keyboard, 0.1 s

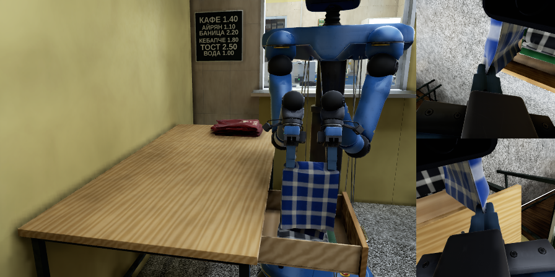R 267 367 1070, -11 89 -44, -21 -45 -87, 4. L 394 366 1039, -11 89 -44, 21 45 87, 4. Base. Camera 1359, 0 25 97, 100 2 0

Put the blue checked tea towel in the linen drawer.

R> f12 i3 l1 x4 L> f12 w1 i2 l1 x4
